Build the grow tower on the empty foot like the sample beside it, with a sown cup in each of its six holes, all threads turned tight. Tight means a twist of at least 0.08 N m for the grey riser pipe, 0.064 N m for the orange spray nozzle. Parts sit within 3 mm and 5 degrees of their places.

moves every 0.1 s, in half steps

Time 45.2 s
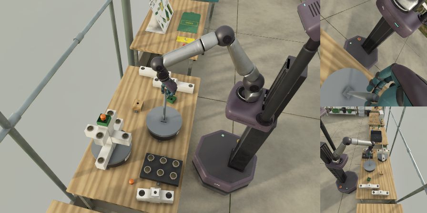C551 R515750474473596504595528487015t515526624i524557625m507554626r490540566l479539560e582659486

Ri500495500
Ri500495500m500499499
Ri500495500
Rt501508499i499499499m499495498
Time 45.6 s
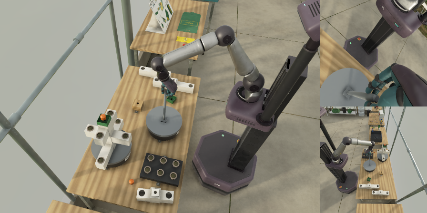C551 R515750474473596504595528487013t515526624i525553626m507554626r490540566l479539560e582659486

Rt501513498i498497498m499492497r500500497l501500498
Rt501514497i498496497m499491496
Rt501512497r500500497l501500497
R503500501498520501500r500500497l501500497
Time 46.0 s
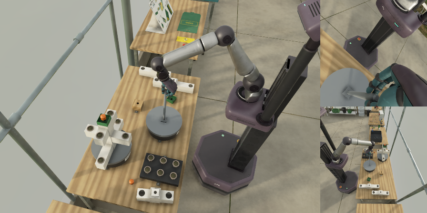C551 R515750474473596504595527487010t515528624i523553625m506553626r490540563l479539557e582659486

R503498498498548501500
R501498494500586500500t500511497r500500497l500500498
R498498494500620500500i499496499l500500498
R496498493500642500500r500501497l500501498
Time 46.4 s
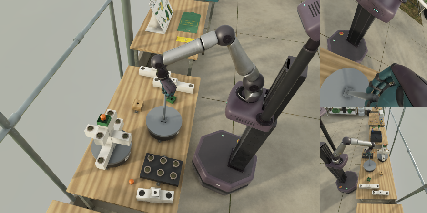C551 R514750473477596515580528447010t515528624i523553625m506553626r490540559l479539554e582659487

R494498494500654500500t500513496i499495498m500491495l500501498
R493498497500658500500t500515496i499494498m500490495r500501498
R492500498500660500500t501517495m499489494l500501499e540468481
R492498503500662500500r500501499l500501499
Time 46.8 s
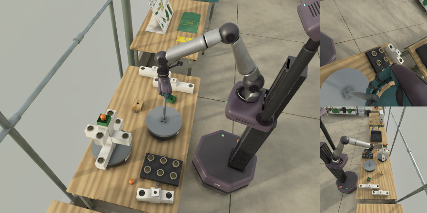C551 R513750473496596527515528405010t513528624i524552625m506554626r490541557l478540552e586656487

R493500504500662500500t503517495i499496498
R493500507500662500500m499488494r499501499l500501499
R495500511500660500500
R498500511500660500500
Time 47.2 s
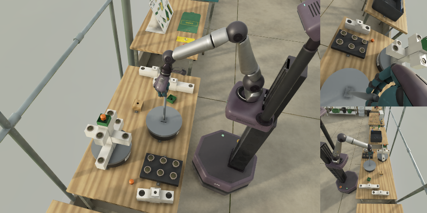C551 R512750473519596521439528426009t514529624i524553625m505554626r490542556l478542551e593650481

R502500513501660502500
R503500512501658502500e536484413
R506500513500656500500e527494403
R508500512500654500500
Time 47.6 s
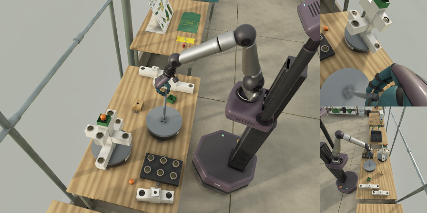C551 R512750474528596500404528496009t515530624i524554625m505554626r490542556l478542551e599647470

R509500511502654499500t501514496i498493498m500486493r500501499
R511500509502654499500
R514500507502656499500
R517500503502658499500
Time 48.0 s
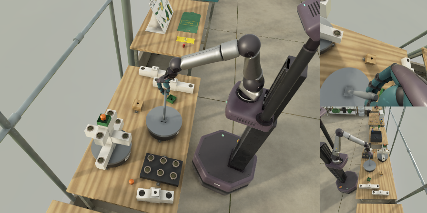C551 R513750476519596479432528568010t516529624i524554626m509554627r490543556l478542551e600650454

R516500502502660499500
R516498499502660499500e460564404
R515498497501660497500e453570419
R514498493499660498500
